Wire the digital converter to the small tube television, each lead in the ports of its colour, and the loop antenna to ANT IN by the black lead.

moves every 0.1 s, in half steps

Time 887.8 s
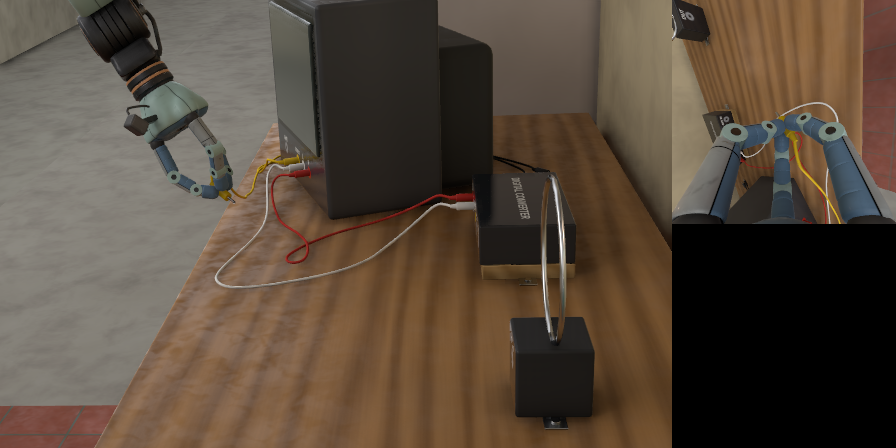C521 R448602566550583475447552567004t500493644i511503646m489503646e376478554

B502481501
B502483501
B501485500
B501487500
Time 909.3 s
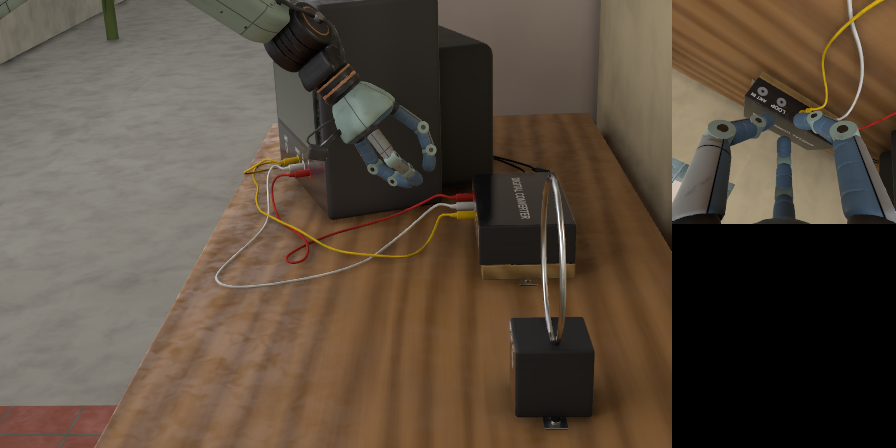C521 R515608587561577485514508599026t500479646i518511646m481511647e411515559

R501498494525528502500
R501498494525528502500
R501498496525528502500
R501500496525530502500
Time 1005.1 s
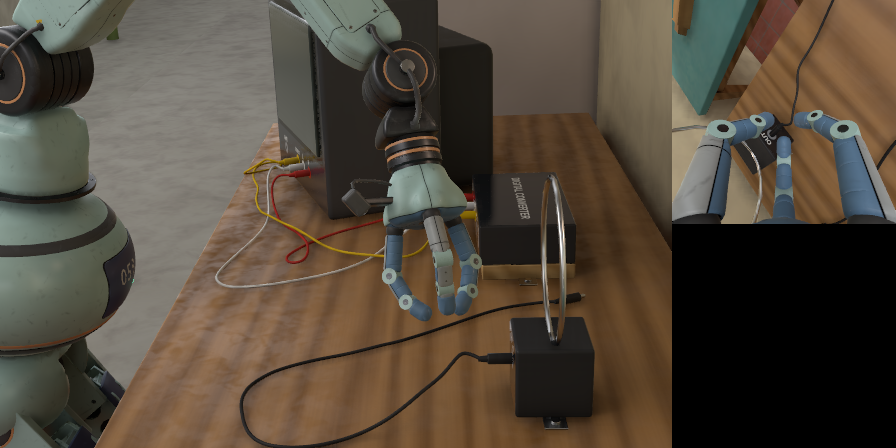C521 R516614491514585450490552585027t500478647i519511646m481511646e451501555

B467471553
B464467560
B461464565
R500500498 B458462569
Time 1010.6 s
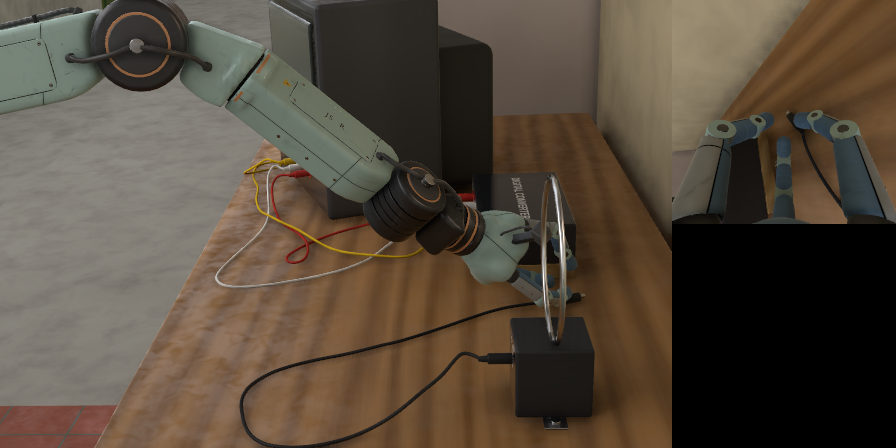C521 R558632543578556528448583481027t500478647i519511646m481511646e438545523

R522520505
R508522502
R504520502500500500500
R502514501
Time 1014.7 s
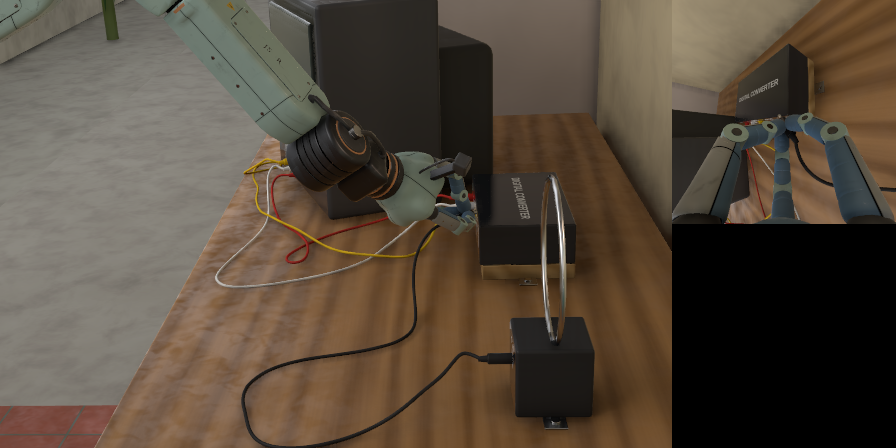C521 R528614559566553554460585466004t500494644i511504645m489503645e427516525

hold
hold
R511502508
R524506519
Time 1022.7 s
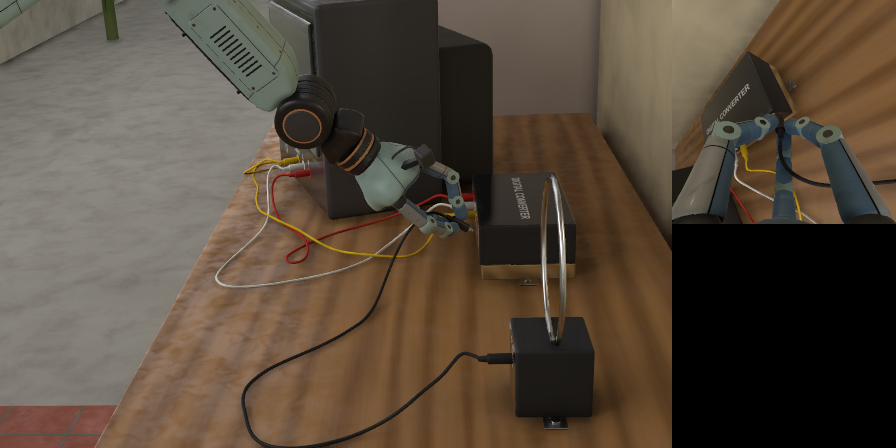C521 R525619564575566509437575479005t500484646i506505645m493504645e421514542

R496520507506520467500
R493516510506516467500
R492512511509514466500
R488512514510512464500
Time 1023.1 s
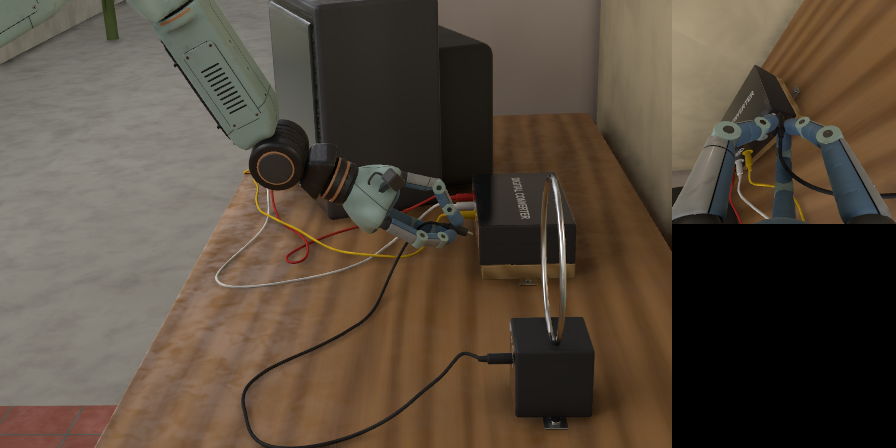C521 R524622565589546501455589491005t500484646i506505645m493504645e423521548

R485514519510510464500
R486518522511508465500
R499528520508504472500
R512532515504502484500
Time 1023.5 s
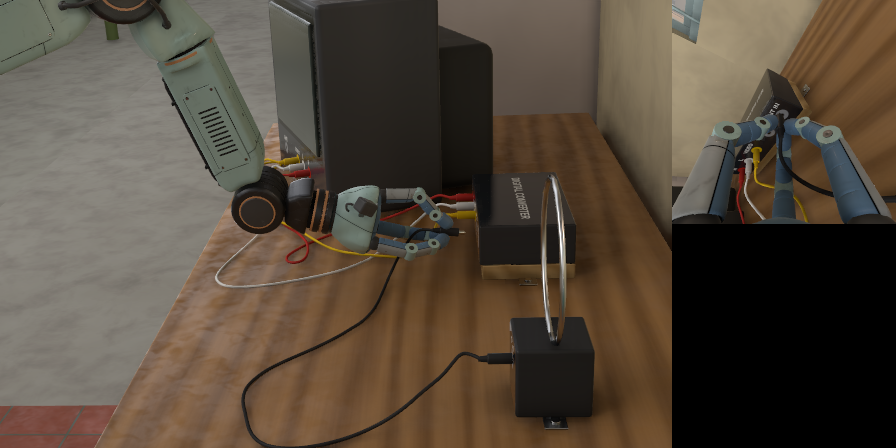C521 R522626569597523498477597500005t500484646i506505645m493504645e425533555

R513522509
R504508505501500498500
hold
hold
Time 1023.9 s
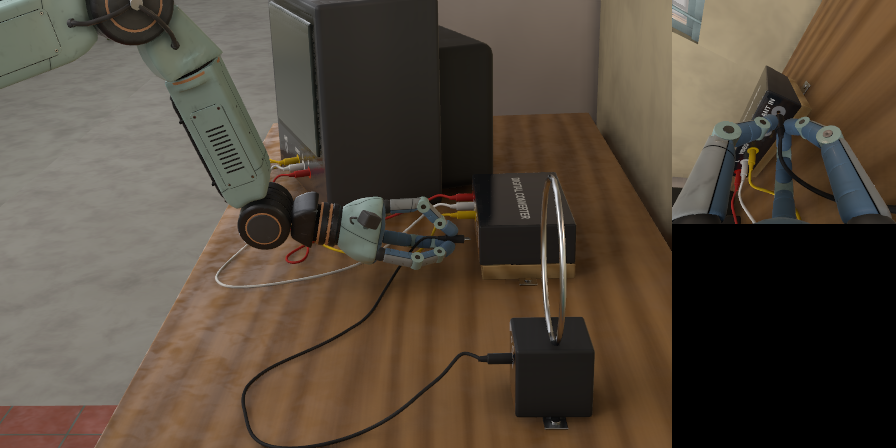C521 R523629571598521498480598501005t500484646i506505645m493504645e427538556

R502502501500502496500
R504502502499506493500
R504502505499506493500
R505502503499506493500
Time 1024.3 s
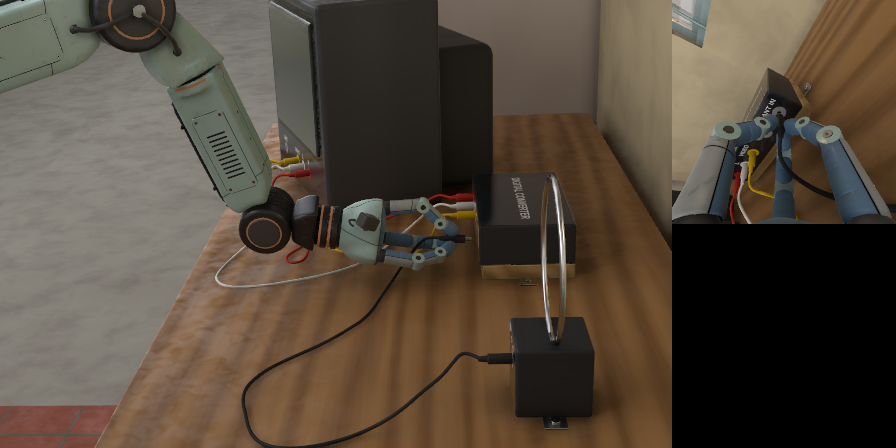C521 R524629571599517495483599501005t500484646i506505645m493504645e427541557

R506504501
R508502502
R507502504
R507502504
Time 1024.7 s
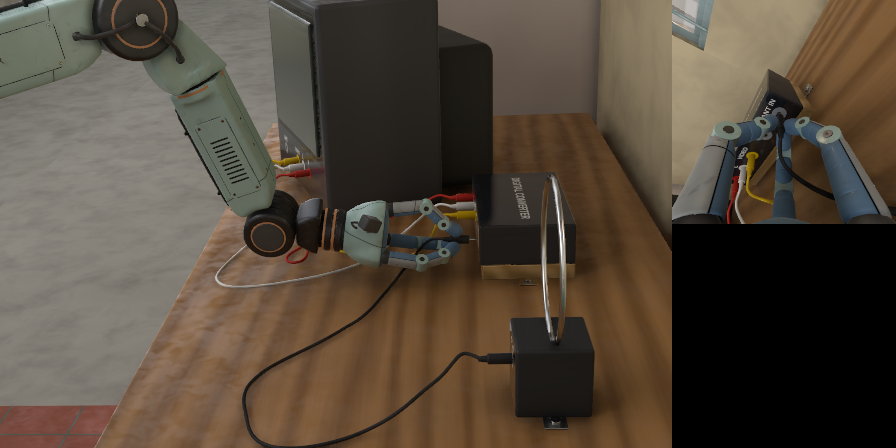C521 R526630572599515494485599501005t500484646i506505645m493504645e427543558

R506500501
R505500498
R505500498
R504500500
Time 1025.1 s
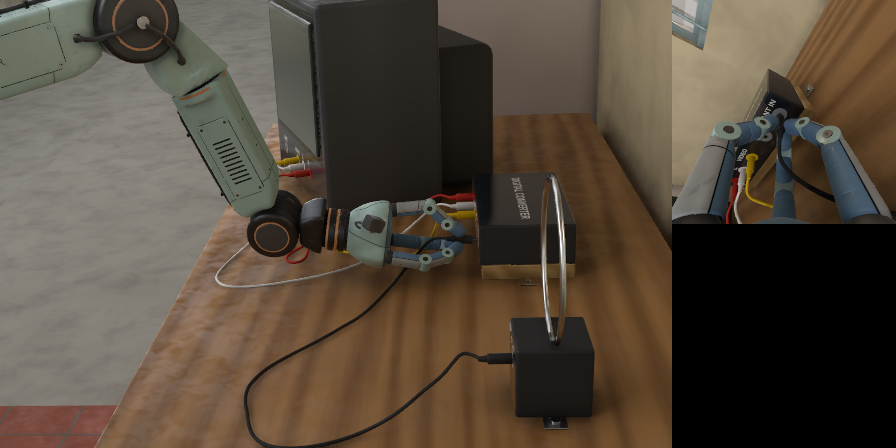C521 R527630572599515494485599501005t500484646i505505645m493504645e427544558

hold
hold
R505500498509500500500t500518490i480487484m519488485
R507500499516500499500t500520489i478486482m521487483
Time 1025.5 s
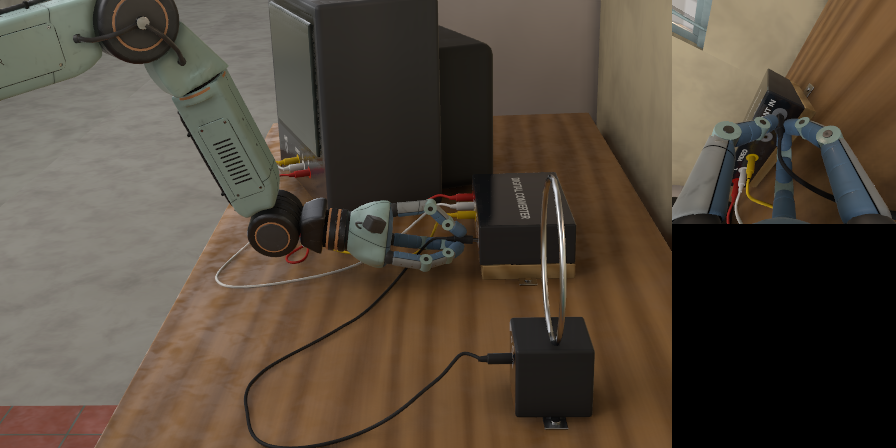C521 R527630572599515494485599502005t500484646i505505645m493504645e427544557

R510500498519500499500t500521488
R512502499514500498500
R514502498500500500500i479485483
R514500498481500501500
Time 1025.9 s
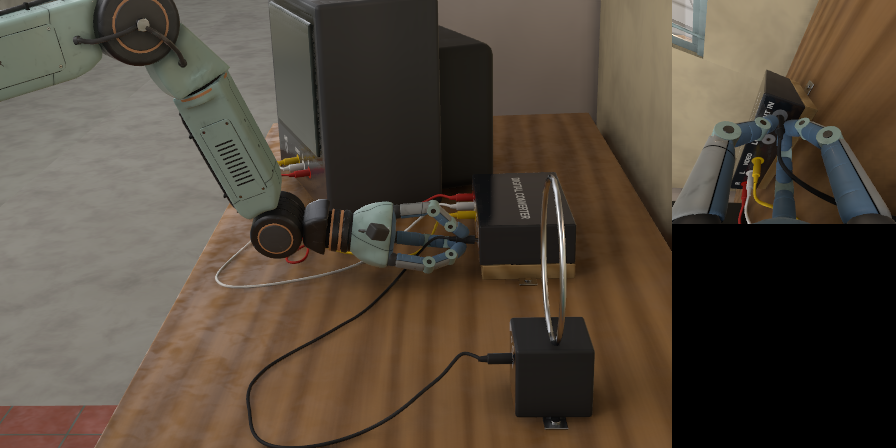C521 R528630572599515495486598511004t500484646i504505644m494504644e428544557

R517500498471500503500
R519500499471500503500
R519500499476500503500
R517500498483500502500
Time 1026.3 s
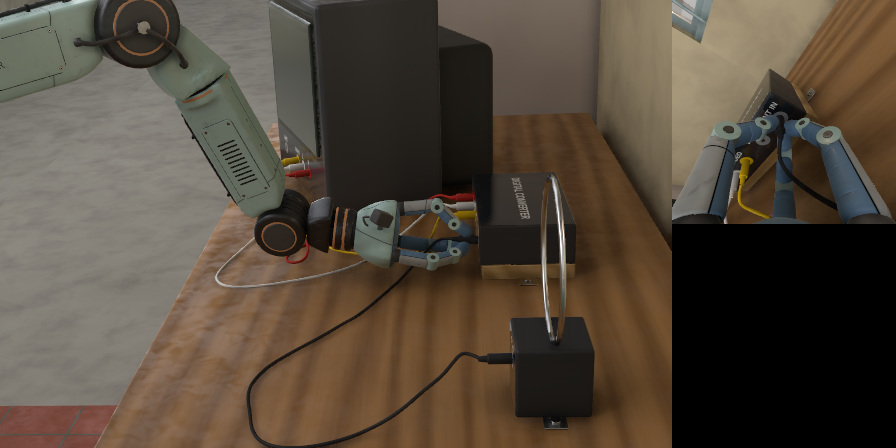C521 R529630572599515492484598491004t500485646i504505644m494505644e428545557

R514500498490500502500
R514500498
hold
hold
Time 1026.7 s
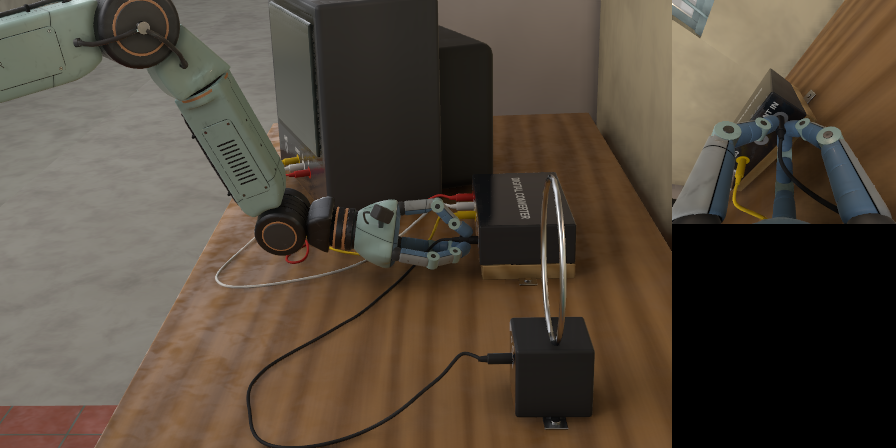C521 R529630572598515492484598487004t500485645i504506644m494505644e428545557

R516500499512500499500
R516500499522500498500
R510500498519500499500
R505500498514500498500
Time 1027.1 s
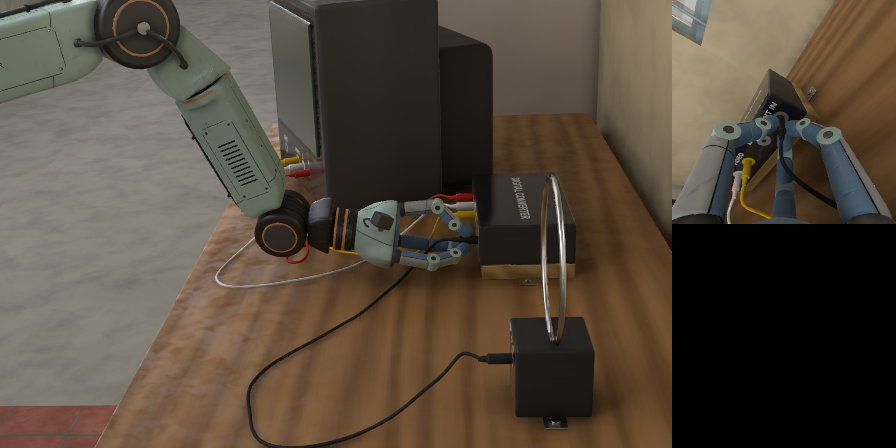C521 R529630572599515494485599497004t500485645i504506645m494505644e428545557

R503500499
R500500500i478485482m521487484
R498500499
R496500498
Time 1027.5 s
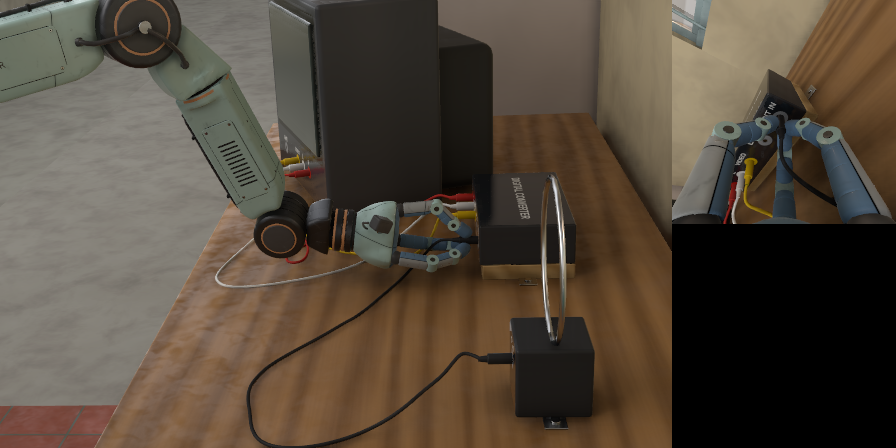C521 R529630572599515494485599501004t500485645i505506645m494505644e428545557

hold
R497500501
hold
hold
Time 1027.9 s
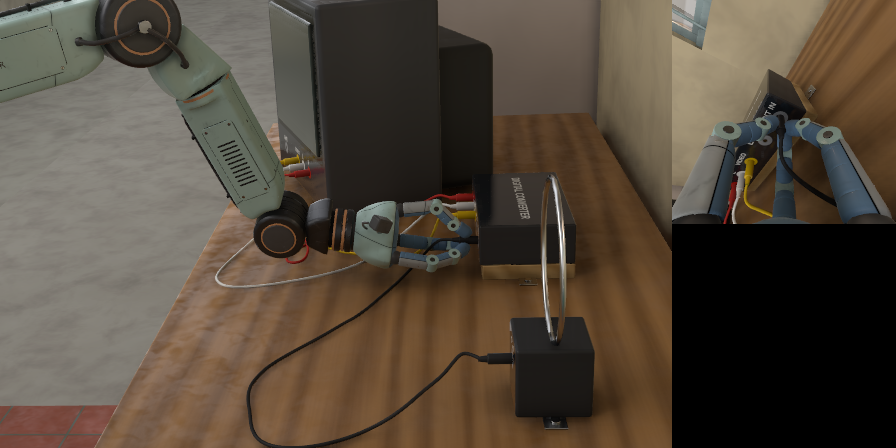C521 R529630572599515494485599501004t500485645i504506645m493505644e428545557

R498500499
R500500500t500515492i483488486m517490488
Rt500505498i494496496m506496497
Rt500499500i501500500m499500500
Rt500497500i502501500m497502500
Rt500496500i504502500m496502500
Rt500494500i511505500m491505501
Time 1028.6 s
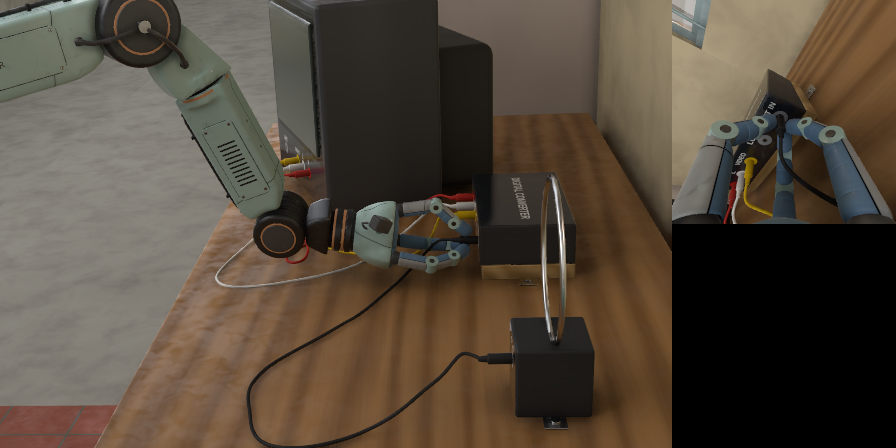C521 R529630572599515494485599501011t500481646i507507645m491506645e428545557

Ri512504500m491504501
Rt500500501i509503501m493503501
Ri504501501
Rt500502500i501500501
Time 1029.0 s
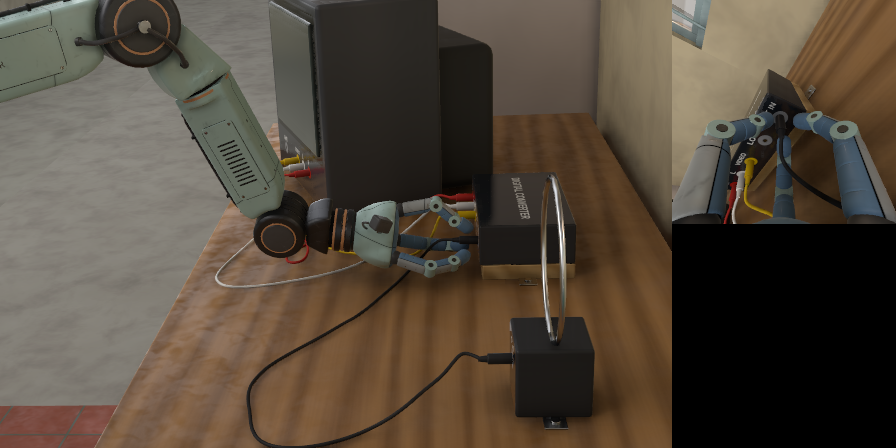C521 R529630572599515494485599501026t500479647i518511646m482510646e428545557

hold
Rm500500501
hold
R500498500
R496488500
R488476501
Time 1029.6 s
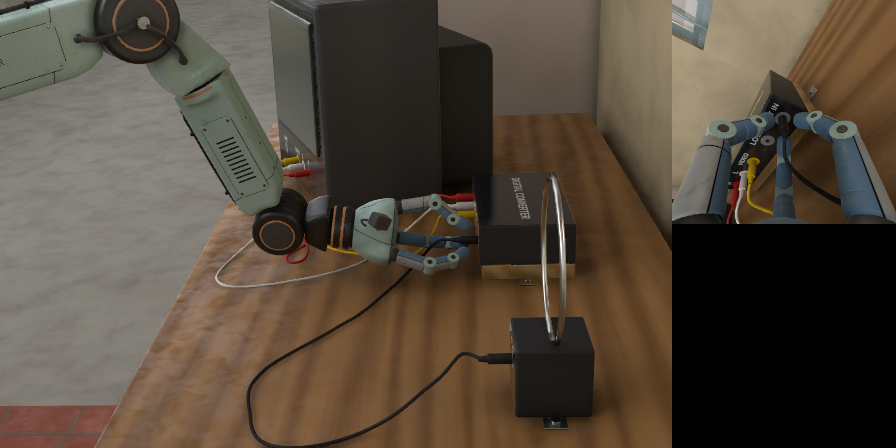C521 R529629572599515494485599501026t500479646i518511647m482510647e427544557

R483466502
R481456501t500494500i505502500m495503500
R474444502t500483500i515508500m485509500
R467434503
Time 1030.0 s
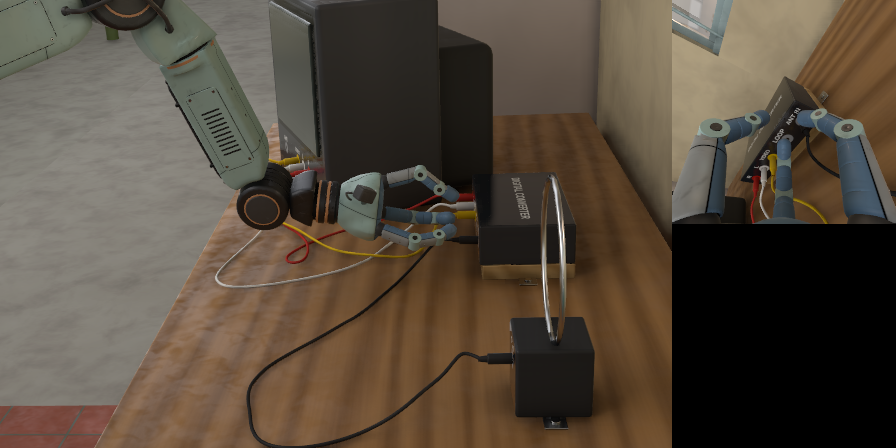C521 R524619572599515494485599501037t500473646i523513647m478513647e424534557

R460426504
R454420505
R452420504
R455424504
